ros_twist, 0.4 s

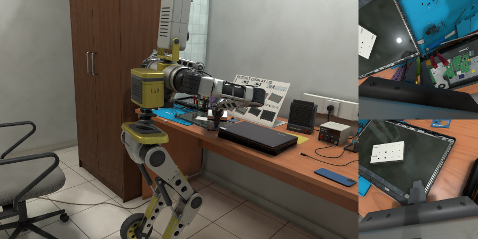R 407 46 772, 38 51 -78, 79 -61 -2, 0. L 494 373 867, 6 1 -100, 41 91 4, 10. Base. Camera -671 -1324 1320, 49 82 -29, 86 -50 4

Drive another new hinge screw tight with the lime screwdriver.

right_twist: {linear: {x: 0.000, y: 0.000, z: 0.000}, angular: {x: 0.00, y: 0.00, z: 0.00}}
right_gripper: {position: 0.000}
left_twist: {linear: {x: 0.001, y: 0.002, z: 0.000}, angular: {x: 0.15, y: 0.03, z: -2.24}}
left_gripper: {position: 0.000}
cmd_vel: {linear: {x: 0.000, y: 0.000}, angular: {z: 0.000}}
